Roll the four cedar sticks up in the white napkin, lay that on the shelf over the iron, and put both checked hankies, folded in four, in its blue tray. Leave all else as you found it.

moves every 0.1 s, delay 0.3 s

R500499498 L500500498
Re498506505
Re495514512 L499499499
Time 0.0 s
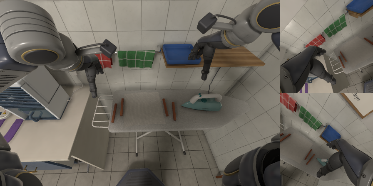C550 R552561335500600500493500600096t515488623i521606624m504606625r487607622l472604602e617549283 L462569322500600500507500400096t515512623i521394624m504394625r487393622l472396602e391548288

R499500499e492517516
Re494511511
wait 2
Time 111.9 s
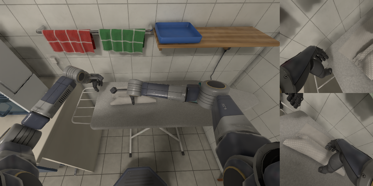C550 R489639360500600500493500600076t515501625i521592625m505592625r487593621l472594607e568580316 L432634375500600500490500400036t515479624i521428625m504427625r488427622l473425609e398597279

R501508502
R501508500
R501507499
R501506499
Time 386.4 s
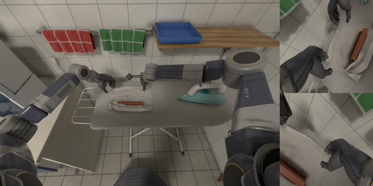C550 R505630376500600502488498599037t515521624i521573625m504574625r488574622l472576609e577551317 L451631370501600500443500418038t515480624i521426625m504427625r487426622l472424609e396590283

R504504509 L502500507500486501500
R504504508501501500500 L502501506500487500500
R504504508 L502502506500488500500
R503505508 L502504506500489500500
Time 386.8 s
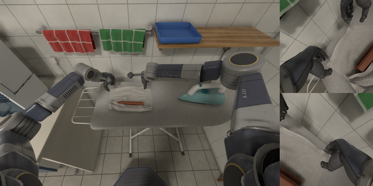C550 R507631380500600502489498599038t515521624i521573625m504574625r488574622l472576609e576552317 L452631374500600500465500406038t515480624i521426625m504427625r487426622l472424609e398589285

R503505508500501500500 L503505506500489500500e508499508
R503506508 L502507505500489500500e508499507
R502506507501501500500 L502507504501489501500
R502506507 L502508504501489501500
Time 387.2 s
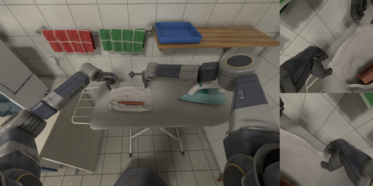C550 R508634384500600502490498599038t515521624i521573625m504574625r488574622l472576609e575554318 L453633378501600500483500401038t515480624i521426625m504427625r487426622l472424609e401590288

R502506508501501500500 L503509504500489500500
R501506507 L502509503500490500500
R501504503 L501505502500494500500
hold
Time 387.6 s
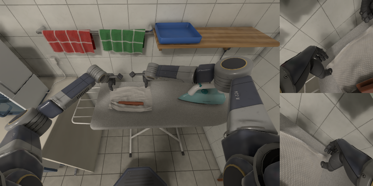C550 R509637388500600503491497600038t515521624i521573625m504574625r488574622l472576609e573557318 L454637380500600500500500400038t515480624i521426625m504427625r487426622l472424609e404591290

hold
hold
hold
R499503499 L501504499500499500500
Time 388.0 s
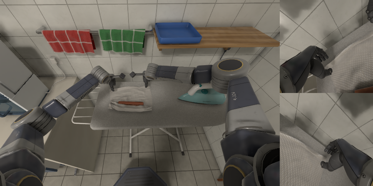C550 R510639390500600503492497600038t515521624i521573625m504574625r488574622l472576609e572559319 L454639381500600500508500400038t515480624i521426625m504427625r487426622l472424609e407592292

R499507499 L501508498501498500500
R499509499 L500509498
R500509499 L500508499501499500500
R500509499 L500509499500498500500
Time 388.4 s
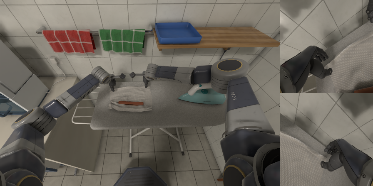C550 R509640390500600503492497600038t515521624i521573625m504574625r488574622l472576609e572559319 L454640381500600500509500400038t515480624i521426625m504427625r487426622l472424609e407592292

R499509499 L500509499500498501500
R499509499 L500509499501498500500
R499508499 L501508498e501502500
R500506499 L500506499501499500500
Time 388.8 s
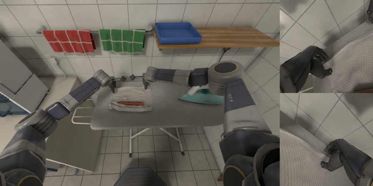C550 R509644390500600503492497600038t515521624i521573625m504574625r488574622l472576609e571562319 L454644381500600501511501401038t515480624i521426625m504427625r487426622l472424609e408594291

R500504499 L500504499
R501503499 L500503498
R501503498 L500503499
hold
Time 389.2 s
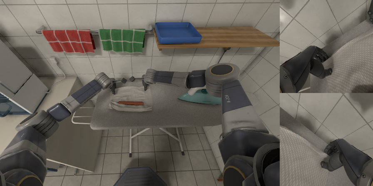C550 R509648390500600503492497600038t515521624i521573625m504574625r488574622l472576609e569564319 L454648381500600502513502401038t515480624i521426625m504427625r487426622l472424609e409595290

hold
Rt500498500 Lt499501501
Rt500498501
Rt500502501i500496500m500496500r500495500l500496500 Lt499498501i500504500m500504500r500504500l500505500
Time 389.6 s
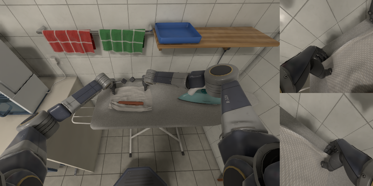C550 R509648391500600504492496600037t515522624i521573625m504574625r488574622l472576609e569565320 L454648382500600502513502401038t515479624i521426625m504427625r487426622l472424609e409596291

Rt500503500i500495500m500495500l500495500 Lt500495500m500505500r500505500l500506500
Rt500505500i500495500m500495500r500495500l500495500 Lt500495500i500504500m500505500r500505500l500506500
Rt500505500i500495500m500495500r500495500l500495500 Lt500494500i500504500m500505500r500505500l500505500
Ri500495500m500495500r500495500l500495500 Li500504500m500505500r500505500l500505500
Rt500506500i500495500m500495500r500495500l500495500 Lt500493499i500504500m500505500r500505500l501505500
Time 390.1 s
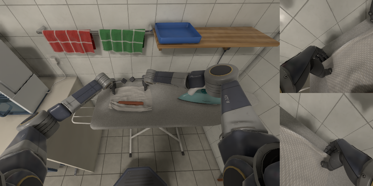C550 R508648391500600503492497600032t515523624i521569625m504570625r488570622l472572609e569565320 L454648382500600502513502401033t515478625i521430625m504431625r487430622l472429609e409596291

R501503501t500507500i500495500m500495500r500495500l501495500 Lt500492499i500504500m500505500r500505500l501505500
Rt500508499i500495500m500495500r500495500l501495500 Li500504500m500505500r500505500l500505500
Rt500509499i500495500m500495500r500494500l500495500 Li500504500m500505500r500505500l500504500
Rt501509499i500495500m500495500r500494500l500495500 Lt500493499i500505500m500505500r500505500l500504500
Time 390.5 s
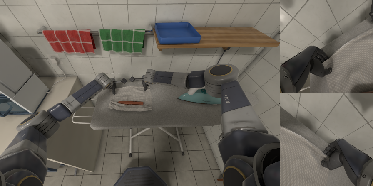C550 R508648391500600503492497600024t515524625i521563625m504564625r488564622l472566609e569565320 L454648382500600502513502401026t515476625i521435625m504437625r487436622l472435609e409596292

Ri500495500m500495500r500494500l500495500 Lt500493500i500505500m500505500r500505500l500504500
Rt501508500i500494500m500495500r500494500l500495500 Lt500493500i500505500m500505500r500505500l500504500
Rt500507500i500494500m500495500r500494500l500495500 Lt500492500i500505500m500505500r500505500l500504500
Rt500509499i500493499m500495500r500494500l500495500 Lt500490499i500505500m500505500r500505500l500505500
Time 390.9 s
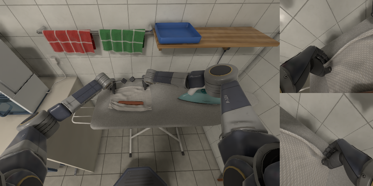C550 R508648391500600503492497600013t514530625i521557626m504557625r488557622l472559609e569565320 L454648382500600502513502401016t515473625i521440625m504443625r487442622l472441609e409596292

Rt500507499i500493498m500494500r500495499l500495500 Lt500489499i500505500m500505500r500506500l500505500
Rt501505499m500494500l500495500 Lt500489499i500505500m500505500r500505500l500505500
Rt502516495i499494498m500498498 Lt500490499i500506499l501504500
Rt503527490i499489496m501496497 Lt500489499
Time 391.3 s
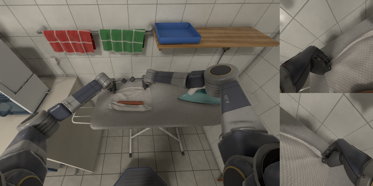C550 R508648391500600503492497600003t514533626i521550626m504551626r488549622l472553609e569565320 L454648382500600502513502401006t515468626i521446626m504449626r487449622l472446609e409596292

Rt504534485i498485493m501495496 Lt501489499i500504499
Lt501487496i500504498m500503498
Lt502476491i499512495m501506497
Lt504464485i498516493m501509495
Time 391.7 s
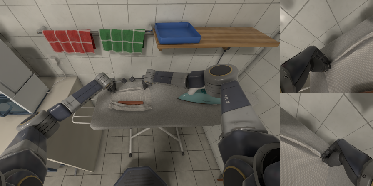C550 R508648391500600504492496600000t515537625i522549625m504548625r488547621l472549609e569565320 L454648382500600502513502401000t514464626i521450625m504452626r487453622l473451609e409596292

Lt504461484i497516493
hold
hold
hold
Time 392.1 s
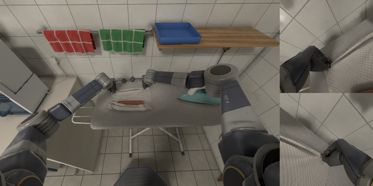C550 R508648391500600504492496600000t515538625i522549625m505549625r488547621l472549609e569565320 L454648382500600502513502401000t514463626i521452625m504452626r487453622l473451609e409596292

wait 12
R501502499 L499502499
R501500498 L499500499
R501497498 L500497498
R501495497 L500494497
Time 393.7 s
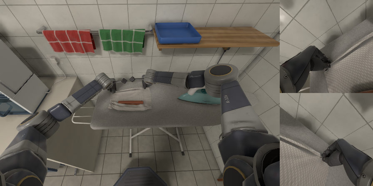C550 R508648391500600504492496600000t515538625i522549625m505549625r488547621l472549609e569565320 L454648382500600502513502401000t514462626i521451625m503452626r487453622l473451609e409596291

R501493496 L500492496
R501491496 L500491496
R501490496 L500491496500501500500
R500491495499500501500 L501492496499502500500
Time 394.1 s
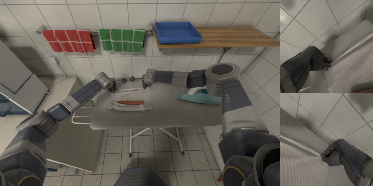C550 R509647390500600503492497600000t515538625i522549625m505549625r488547621l472549609e570563319 L454647380500600502513502401000t514461626i521451625m503452626r487453622l473451609e409596290

R501490495 L501491495499502500500
R501489495499500500500m500493496 L500490495499502500500
R501489493 L501490494499503500500
R500489493 L501490493
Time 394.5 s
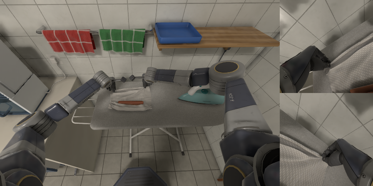C550 R509643388500600503492497600000t515538625i522549625m505549625r488547621l472549609e571561319 L454643379500600501512501401000t514461626i521450625m503451626r487453622l473451609e407595290

R500492496 L500493495500501500500
hold
R501500499
hold
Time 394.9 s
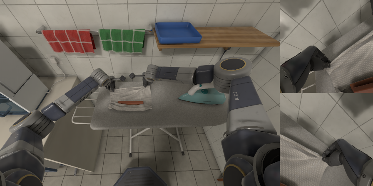C550 R509638386500600502492498600000t515538625i522549625m504549625r488547621l472549609e573557318 L454639377500600500508500400000t514461626i521450625m503451626r487453622l473451609e406594289

hold
hold
hold
hold
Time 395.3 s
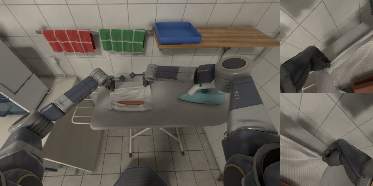C550 R509638386500600502492498600000t515538625i522549625m504549625r488547621l472549609e574557318 L454639377500600500508500400000t514460626i521450625m503451626r487453622l473451609e405593289

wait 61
R501491493 L501493495e497495501
R501482487499500500500 L501488491
R501479485 L500486489
R501482485 L501486489
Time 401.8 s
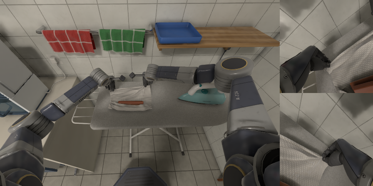C550 R509638386500600502492498600000t515538625i522549625m504549625r488547621l472549609e574557318 L454639377500600500508500400000t513460626i522450625m503450627r487453622l473451609e405593289

R501484485 L501488490
R501485485499500500500 L501490490
R502487485 L501491489
R501488485499500500500 L501492488
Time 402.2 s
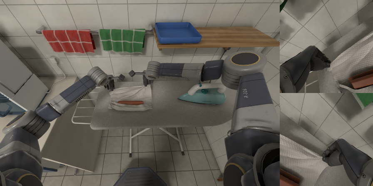C550 R509630380500600501492499600000t515538625i522549625m504549625r488547621l472549609e577551317 L455633373500600500508500400000t513460626i522450625m503450627r487453622l473451609e403592288

R501490484 L501493488
R501492484 L500494488
R501493483 L501495487
R501493483 L501496487e496498497
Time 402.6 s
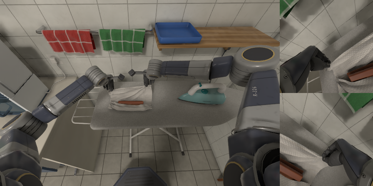C550 R510624374500600500492500600000t515538625i522549625m504549625r488547621l472549609e580547315 L455629368500600500508500400000t513460626i522450625m503450627r487453622l473451609e401592287

R501493483 L501496487
R501494482 L500496487
R501495482 L500497487
R501495483 L501497487
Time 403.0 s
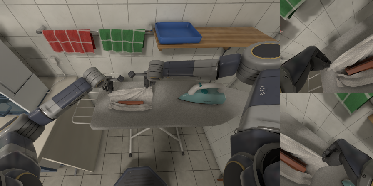C550 R510621367500600500492500600000t515538625i522549625m504549625r488547621l472549609e583543314 L455627363500600500508500400000t513460626i522450625m503450627r487453622l473451609e399592285

R501496484 L501497487
R500498484 L500498487
R500500483e502502499 L500500488
R500502483 L501501488
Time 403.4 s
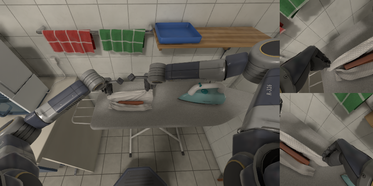C550 R511619360500600500492500600000t515538625i522549625m504549625r488547621l472549609e585541312 L455626358500600500508500400000t513460626i522450625m503450627r487453622l473451609e397593282

R501503484 L501502488e497500496
R501505484 L501502488
R501507483 L501503488
R500507484 L501505488
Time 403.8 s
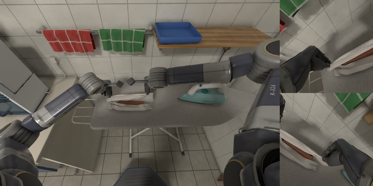C550 R510619353500600500492500600000t515538625i522549625m504549625r488547621l472549609e586540311 L456626353500600500508500400000t513460626i522450625m503450627r487453622l473451609e396594280

R500507485 L500505488
R500508486 L500505489
R500509487 L501506490
R500508487 L501506491
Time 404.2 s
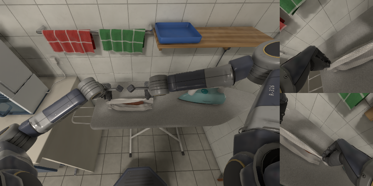C550 R511622346500600500492500600000t515538625i522549625m504549625r488547621l472549609e586541312 L456628348500600500508500400000t513460626i522450625m503450627r487453622l473451609e395596277

R501508489 L500505492
R501509490 L500505492
R500509490 L501506493
R500508491 L501506493
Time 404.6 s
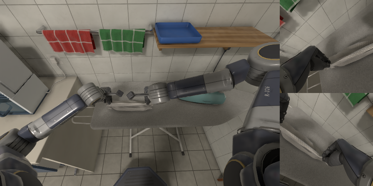C550 R511625341500600500492500600000t515538625i522549625m504549625r488547621l472549609e586544312 L456630344500600500508500400000t513460626i522450625m503450627r487453622l473451609e395598273

R500509491 L500507493
R500510491 L500507494
R500511492 L501507494
R501511493 L501508494
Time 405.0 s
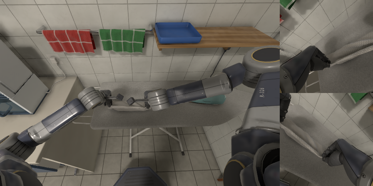C550 R511630337500600500492500600000t515538625i522549625m504549625r488547621l472549609e585546313 L456633341500600500508500400000t513459626i522450625m503450627r487453622l473451609e394600271

R501511494 L500508495e499501496
R501510495 L500507496
R500506497 L500504498
hold
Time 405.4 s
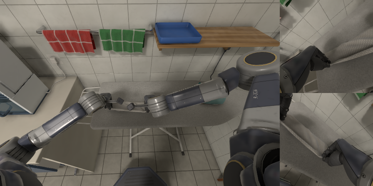C550 R511635334500600500492500600000t515538625i522549625m504549625r488547621l472549609e584550314 L456637339500600500508500400000t513459626i522450625m503450627r487453622l473451609e394602268

hold
hold
hold
hold
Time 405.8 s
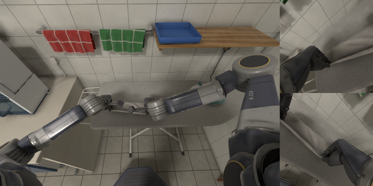C550 R511638332500600500492500600000t515538625i522549625m504549625r488547621l472549609e584552315 L456639338500600500508500400000t513459626i522450625m503450627r487453622l473451609e394602267

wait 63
R501504497 L501503496
R501507495 L501506493
R501508494 L501506493
R500507494 L501506493
R500507495 L500506494
R501507496 L501506495
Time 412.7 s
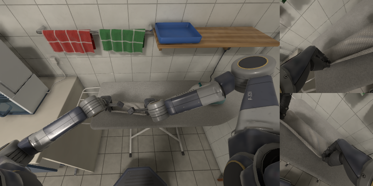C550 R511639332500600500492500600000t515538625i522549625m504549625r488547621l472549609e583554315 L456640337500600500508500400000t513459626i522450625m503450627r487453622l473451609e394603265

R501506496 L501505495
R501505496 L500504495
R501505496 L500504496
R500505497 L501504496
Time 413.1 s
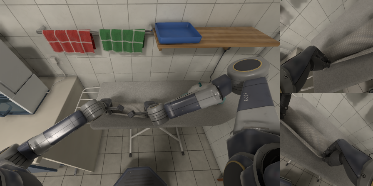C550 R511643330500600500492500600000t515538625i522549625m504549625r488547621l472549609e583556315 L456643335500600500508500400000t513459626i522450625m503450627r487453622l473451609e394605263

R500504497 L501504496
R501504498 L500503497
R501502498 L500502498
hold
